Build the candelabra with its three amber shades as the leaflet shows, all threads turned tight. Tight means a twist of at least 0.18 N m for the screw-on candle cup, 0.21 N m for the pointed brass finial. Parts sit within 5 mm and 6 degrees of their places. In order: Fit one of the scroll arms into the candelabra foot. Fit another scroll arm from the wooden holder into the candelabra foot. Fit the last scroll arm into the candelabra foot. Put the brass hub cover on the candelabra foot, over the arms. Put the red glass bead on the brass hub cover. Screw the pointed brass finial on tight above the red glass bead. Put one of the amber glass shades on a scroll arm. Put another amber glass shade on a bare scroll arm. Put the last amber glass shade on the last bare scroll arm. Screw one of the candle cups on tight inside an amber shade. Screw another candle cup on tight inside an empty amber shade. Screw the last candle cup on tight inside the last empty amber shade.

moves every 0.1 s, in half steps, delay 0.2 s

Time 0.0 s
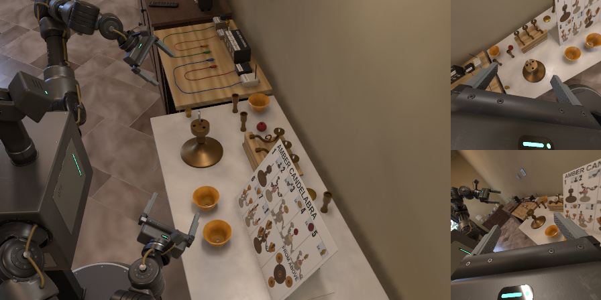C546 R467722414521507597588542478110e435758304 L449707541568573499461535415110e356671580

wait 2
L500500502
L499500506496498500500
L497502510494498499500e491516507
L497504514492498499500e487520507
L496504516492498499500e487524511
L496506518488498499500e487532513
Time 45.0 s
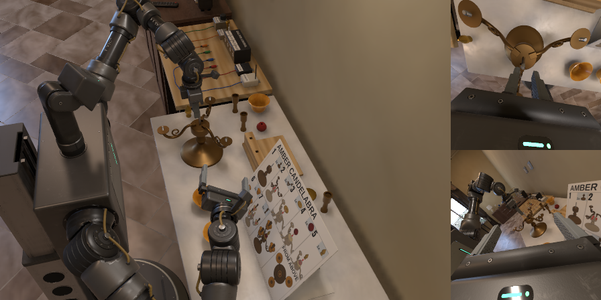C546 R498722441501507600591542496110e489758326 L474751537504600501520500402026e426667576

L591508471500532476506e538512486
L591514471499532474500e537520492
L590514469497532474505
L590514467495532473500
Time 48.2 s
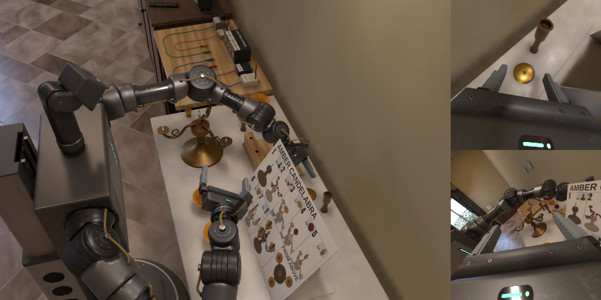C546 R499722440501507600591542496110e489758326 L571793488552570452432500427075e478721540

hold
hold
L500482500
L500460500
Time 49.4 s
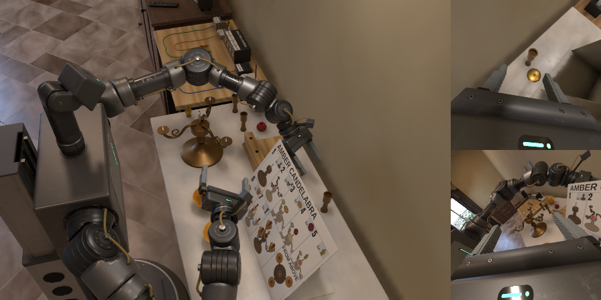C546 R498722441501507600591542496110e489758326 L571766487553570452432500426075e476703542

L501434488500520500500
L502468482500530502500
L500512478500536500500
L500546478500536500500
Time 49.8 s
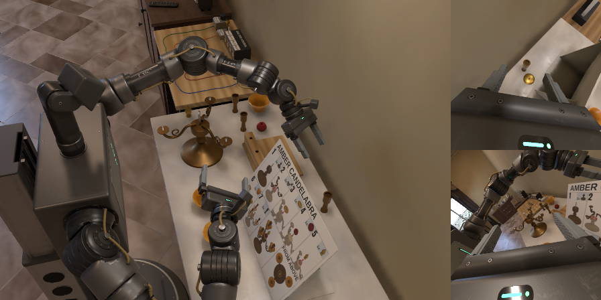C546 R498722441501507600591542496110e489758326 L571747486549570449428500431075e474693539

L499584486500526500500
L501604492500514500500
L500616496500506500500
L498614498500504500500
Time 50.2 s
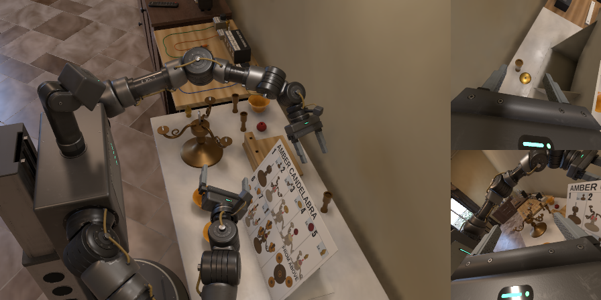C546 R498722440501507600591542496110e489758326 L571755482536570439414500449075e479699532

L498598498500504500500
L500582498
L500558498500502498500
L500542498
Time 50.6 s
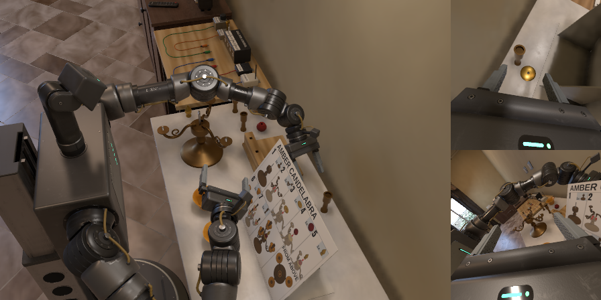C546 R498722441501507600591542496110e489758326 L571775482533571437412499453075e481714530

L499528494
L499524486
L500526476
L501530470
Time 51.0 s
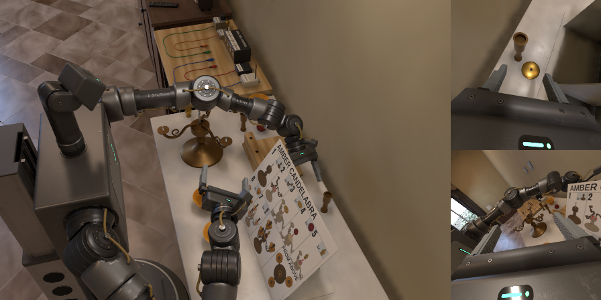C546 R498722441501507600591542496110e489758326 L571787481533570437411500454075e482721527

L501528474
L500522480
L499512490
hold
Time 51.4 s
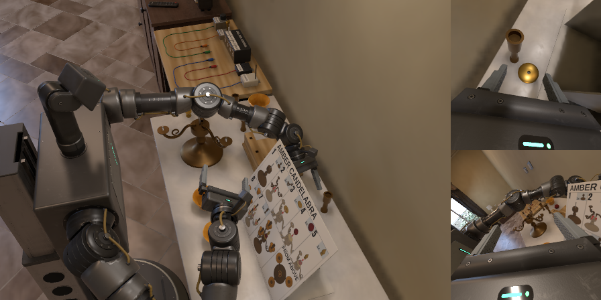C546 R498722440501507600591542496110e489758326 L571793476533570437411500454075e483726523

hold
hold
L501508492
L502516484
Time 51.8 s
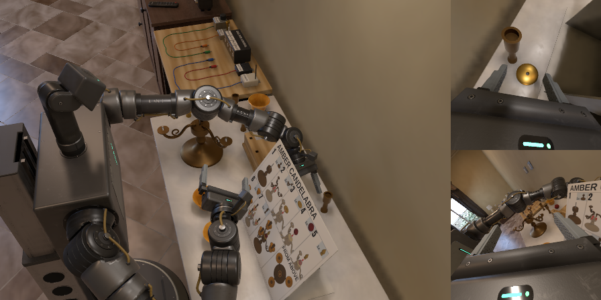C546 R498722441501507600591542496110e489758326 L571794474533570437411500454075e483727522

L500528476
L500532478
L500534484
L499528494500500500460
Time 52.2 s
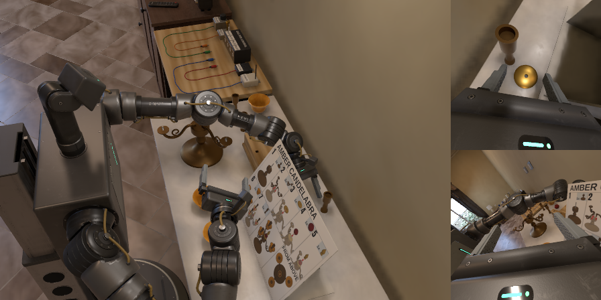C546 R498722440501507600591542496110e489758326 L572798471533570437411500454075e483729519

L500516500500500500460
L500508500500500500460
L500502500500500500460
L500502500500500500490
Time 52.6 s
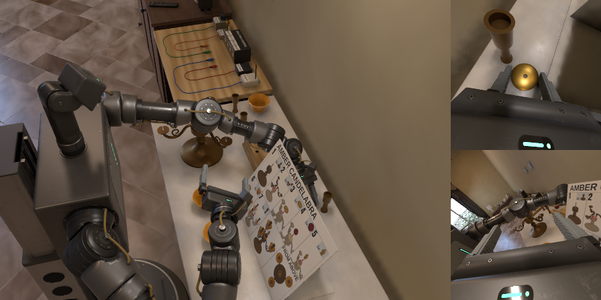C546 R498722441501507600591542496110e489758326 L571803470533570437411500454056e483734515

L500502500500500500490
L500502500500500500490
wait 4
L500490502
L500476504
L502456518
L499446532
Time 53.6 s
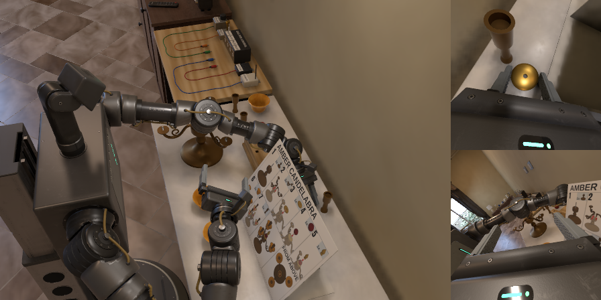C546 R498722440501507600591542496110e489758326 L571803470533570437411500454056e483734515

L497440546
L497444546
L498456538
L499470526
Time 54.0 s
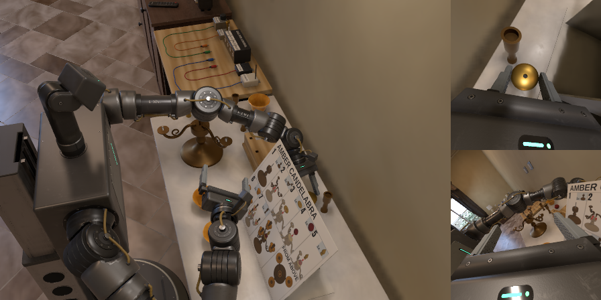C546 R498722440501507600591542496110e489758326 L571793475533570437411500454056e483726522

L501484514
hold
hold
hold
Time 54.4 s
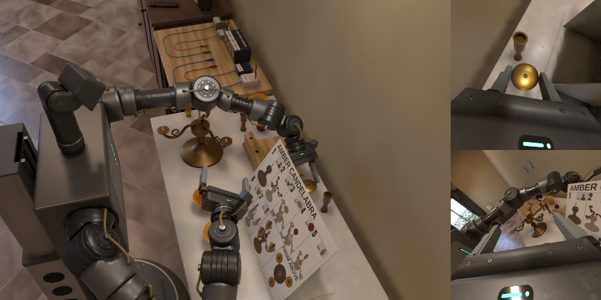C546 R498722441501507600591542496110e489758326 L571787481533570437411500454056e482721527

R506498484496500498500 L498482500
R515494467491502493500 L498462500
R526490442483504490500 L500438500
R534490425477504488500 L500428498
R541488410471506485500 L500432500
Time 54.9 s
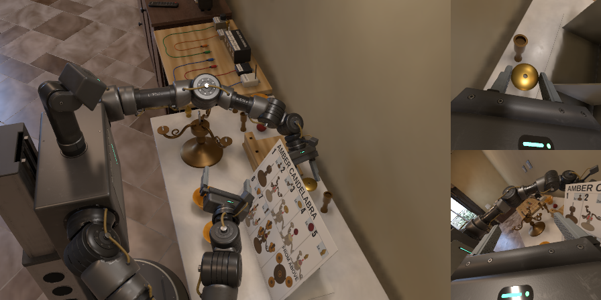C546 R500721438502510600592540495110e488756323 L571784482533570437411500454056e482719528

R546486404469508485500 L498450500
R548486400467510485500 L498472502
R548486398465510486500
R548486398465512486500
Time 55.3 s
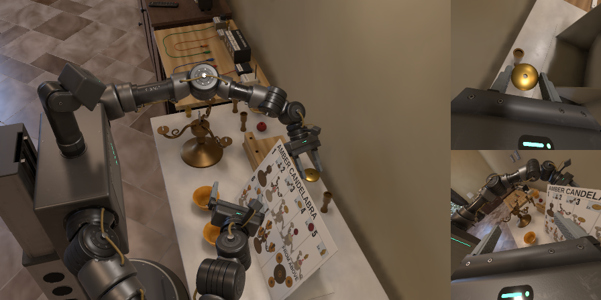C546 R508719421508527596594529484110e484741310 L571771481533570437411500454056e481710530

R548486398465512488500e477420472
R548486400465512490500e476414476
R546486404467514491500e480418482 Le500500502
R540488418471512493500e488434495
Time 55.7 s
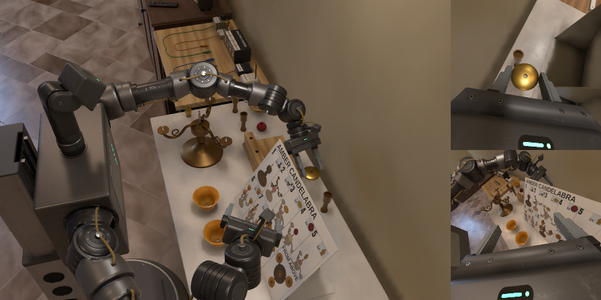C546 R517716402517545588595517473110e478725303 L571770481533570437411500454056e481709530

R533492431474512495500e492444499
R525494448480510496500e490452499
R518496464486506497500e488464497
R508498481492504497500e492482497
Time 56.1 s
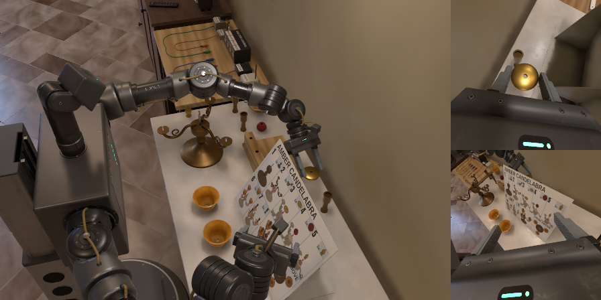C546 R525714384526561575593505463110e475711300 L571770481533570437411500454056e481709530

R503498494496502500500e498490500 L500498500
Re502494502
hold
hold
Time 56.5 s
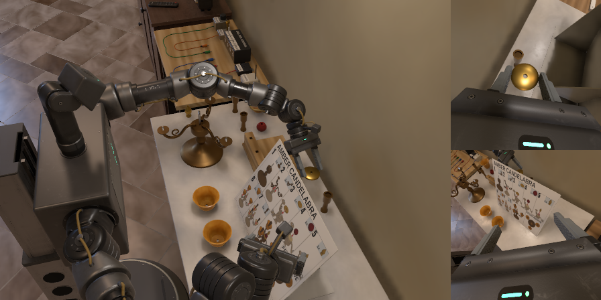C546 R528713377530567568591500459110e473706299 L571770481533570437411500454056e481709530

hold
hold
R498500502
hold
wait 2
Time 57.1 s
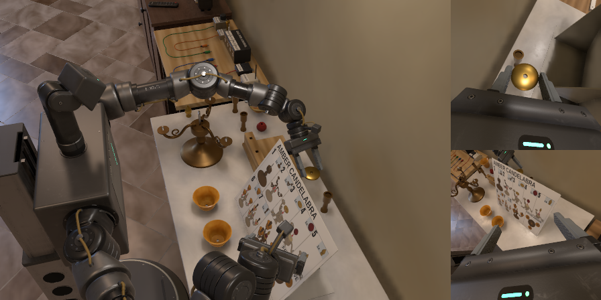C546 R528713378530567568591500459110e473706300 L571770481533570437411500454056e481709530

B500500503
B501500511
B502500523
R500498504 L500500504 B503500536
R501498506 L499500508 B503500548
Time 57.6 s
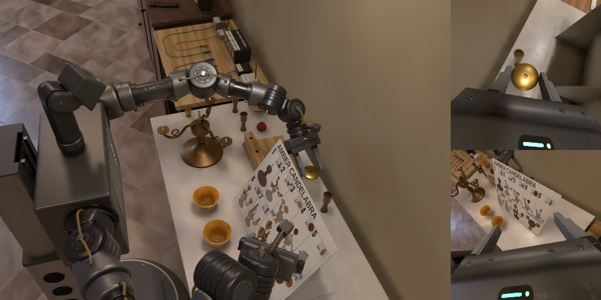C546 R529713378530567568591500460110e475706300 L571770482533570437411500453056e480709531

R501498506 B504500558
R499500506 B504500566
L498498502500498500500 B505500572
B506500577
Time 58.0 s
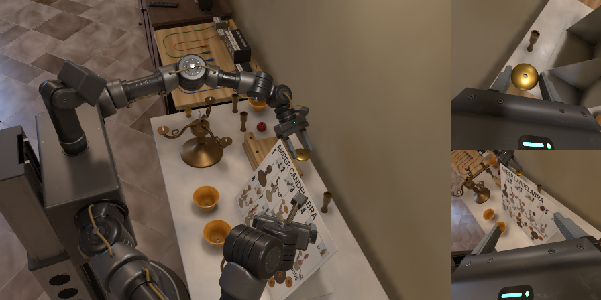C546 R537713398520567571596500472110e493706313 L565770507541570442419500442056e468709542

B506500580
R500498502500498500500 B506500581
B506500581
B506500577
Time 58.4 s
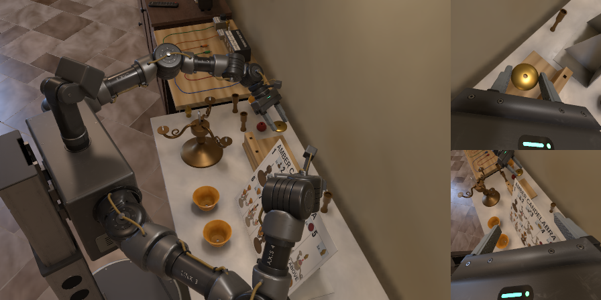C546 R543713428507567574600500491110e519706340 L550770540552571451432500427056e446709558

B505500572
B505500565
B505500555
R498500496 L500498498 B504500544
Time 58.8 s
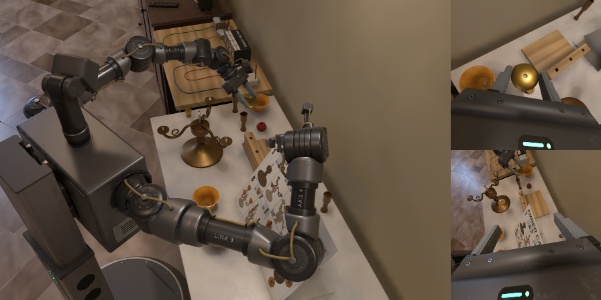C546 R543713468487567573599500517110e540706372 L522770578562570466452500412056e419709569

L502498496 B503500533
R501500494 B502500522
L502496496500502500500
R501498494500502500500 L502498496
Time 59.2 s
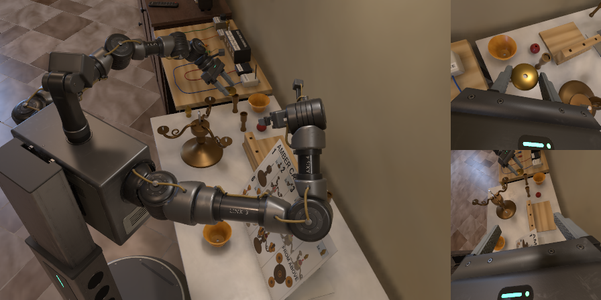C546 R539713489477567570595500530110e549706394 L503770596566570475465500407056e402709572

hold
hold
hold
hold
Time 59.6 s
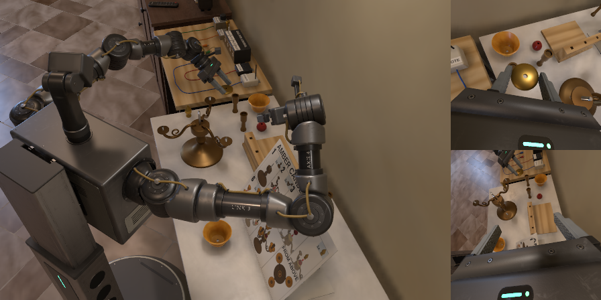C546 R538713491477567570595500531110e550706396 L501770597566571475465500406056e401709572

R500500502
R500500500
hold
hold
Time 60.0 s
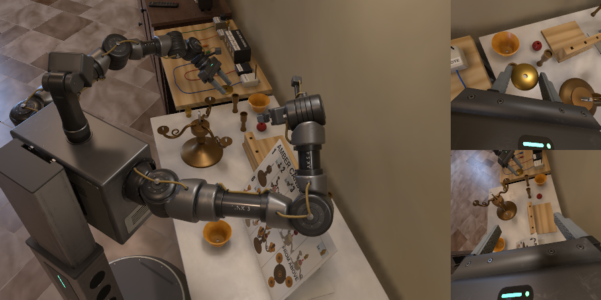C546 R538713491477567570595500531110e550706396 L501770597566570475465500406056e401709572

hold
R503508514 L495484489
R507520531498500500495e502492516 L489466473
R511534553494498497500e505484529 L478444454500498500500
R513542570494498497492e504474541 L470436437
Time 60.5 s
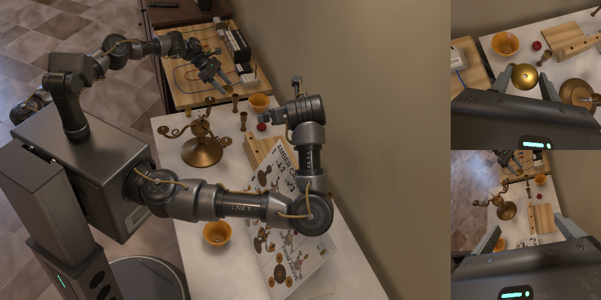C546 R539714492477567570595500531110e550706397 L501769596566571475465500406056e401709572

R518552584494498497500e506478559 L462438418500496500500
R521558591492498497496e507482571 L459448405
R521562595492498497500e508494585 L458450397500496500500
R519564596492498495495 L456454397
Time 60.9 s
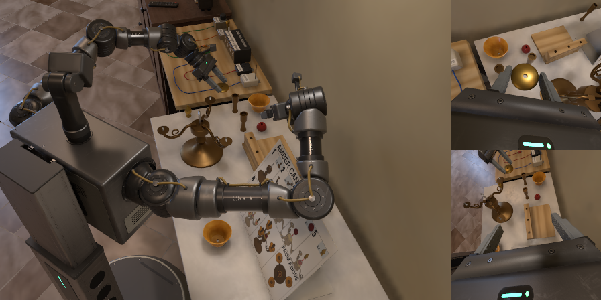C546 R541721503477570568595501532101e551702405 L496759586567571476467500406056e388696577

R515568594492498495500 L456456397498498500500
R511570592492498495496 L456458399498498500500
R509572591492498495500 L459460404500496500500
R507572589490496495494 L464466416e481458488
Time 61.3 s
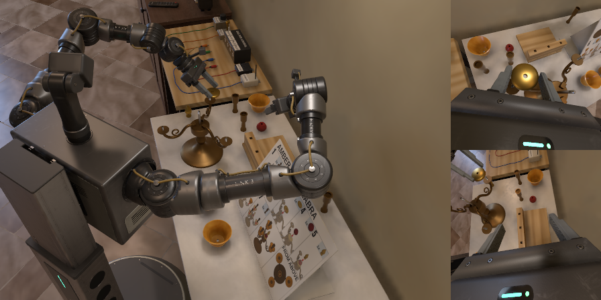C546 R545735524477575562594501534092e552702423 L487749564568570479470500405056e377687578

R503576587490496495500 L469474427500498500500
R499580586490498495495 L474482439
R494584582490498495500 L482502458
R488584579490496495494 L490520475498500500500
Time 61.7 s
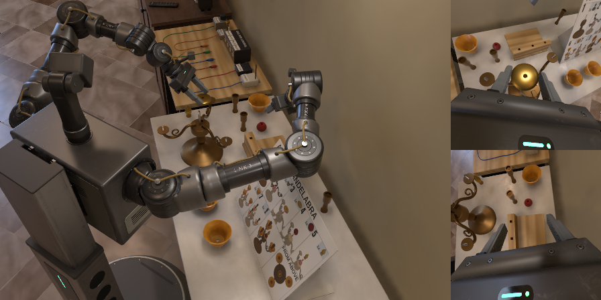C546 R547749542477579556593500537082e549704443 L479742546568570481472501404056e372679576

R481590572488496495500 L495526489
R475592568488496495494 L498520498
R468592559488498495500
R465592553488498495496
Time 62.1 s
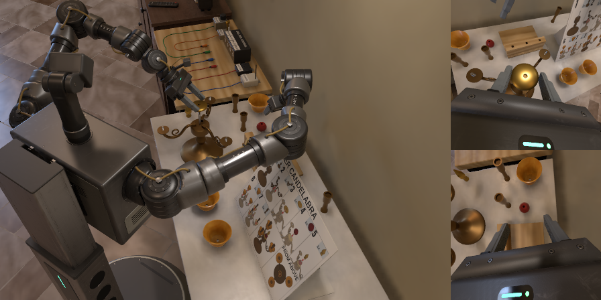C546 R546764556478583551592500539071e542709464 L477744540568570481473500404056e373680577

R465582545490496495500 L498498498
R472568535492496495500
R482552524494498495500
R488538515
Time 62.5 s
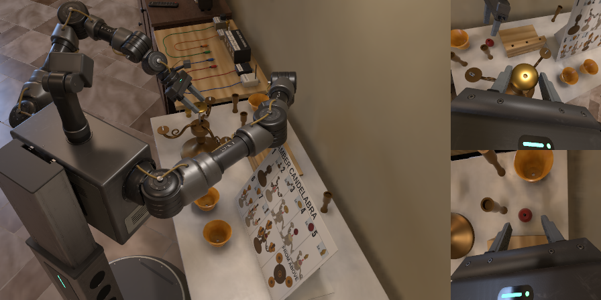C546 R539785569480588542591501542061e531715481 L477745540569570480473500404056e373681577

R495520506
hold
hold
hold
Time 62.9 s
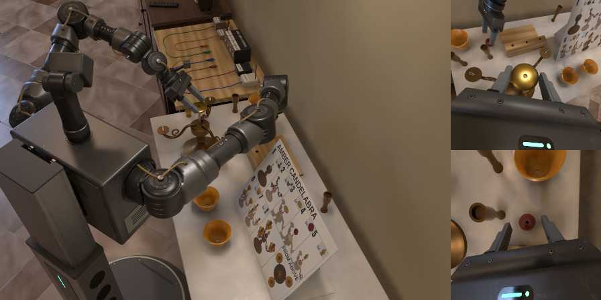C546 R536793572481590540590500543061e524720488 L476746540569570480473500404056e373681577

hold
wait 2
R502498500
hold
hold
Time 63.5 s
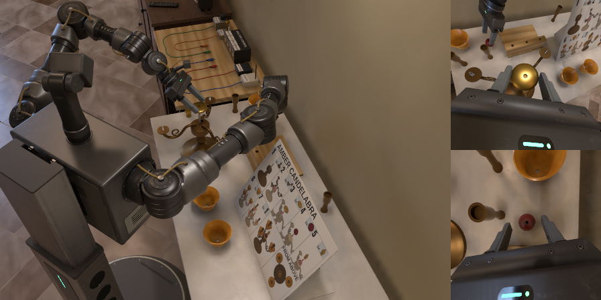C546 R536793572481590540591500543061e525720488 L477746540569570480473500404056e373681577

R498500500
hold
L500500500
L498508500
L498514498
L498516498
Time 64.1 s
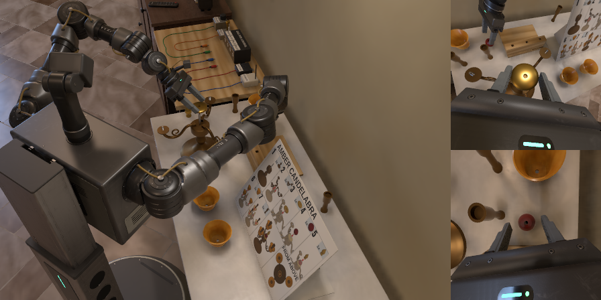C546 R536793572481590540591500543061e524720488 L477746540569570480473500404056e373681577

L498512500
L498512500
L500510500
hold
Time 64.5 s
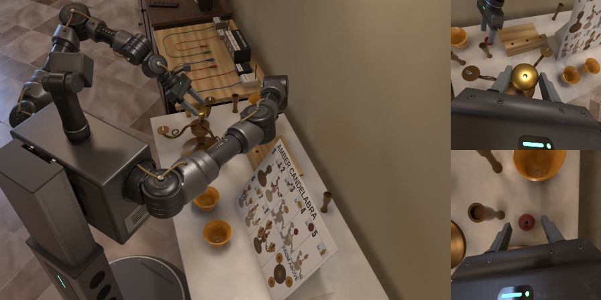C546 R536793572481590540591500543061e524720488 L476749540569570480473500404056e373683578

L500500500
hold
hold
hold
L500512500
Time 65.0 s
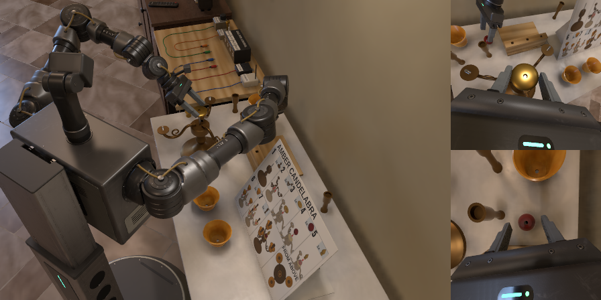C546 R536793572481590540591500543061e524720488 L476750540568570480473500404056e374684578

L500526500
L498542500e510522505
L498548500
L500556498
L502538500500500502500
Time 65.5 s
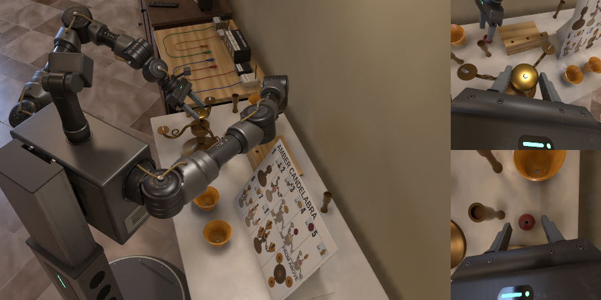C546 R536793572481590540591500543061e524720488 L476753540569570480473500404056e374686579

L500520500
L500506500500500500514
L500502498
hold
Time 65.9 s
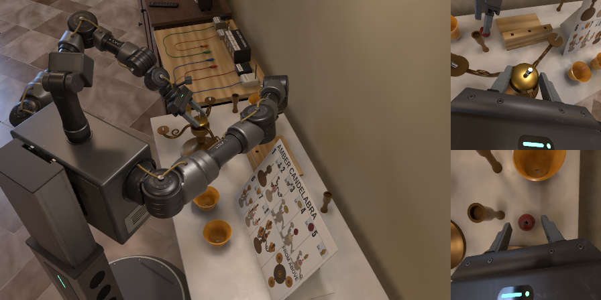C546 R536793573481590540591500543061e524720488 L476762540568571480472500404056e376692580

hold
hold
hold
R498510502
R498524504
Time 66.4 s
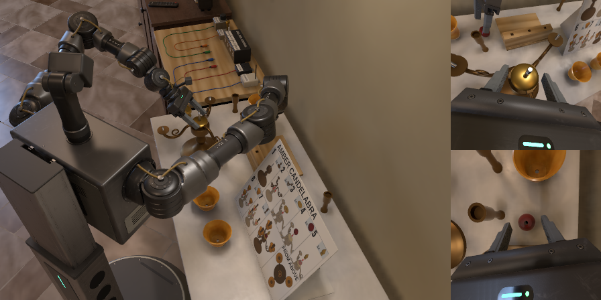C546 R536793572481590540591500543061e524720488 L476763540568570480472500404070e376692580

R498536504
R498540504
R498538502
R500528500500500500492
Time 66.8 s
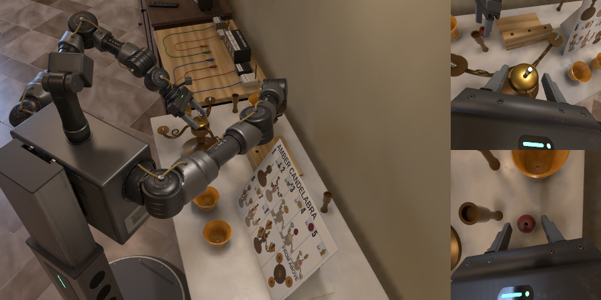C546 R536798573481590540590500543061e523722489 L476763540568570480472500404070e376692580

R500518500
hold
hold
R500500500500500500492
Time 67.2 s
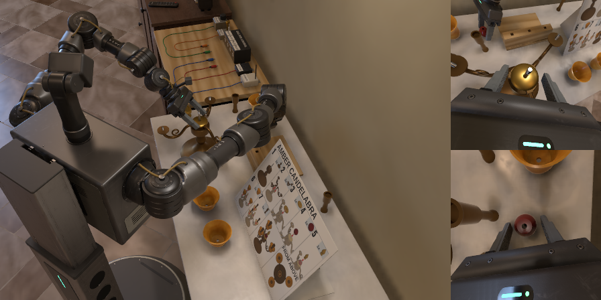C546 R536803573481590540590500543059e521726491 L476763540568570480472500404070e376692580

hold
R500500500500500500492
hold
R500500500500500500492
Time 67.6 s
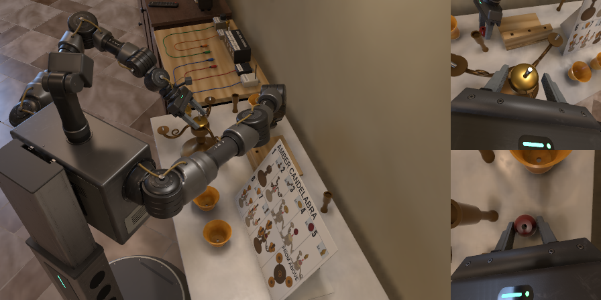C546 R536804573481590540590500543042e521726491 L476763540568570480472500404070e376692580

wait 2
R500488500
R500476498
R500462496
R501456494
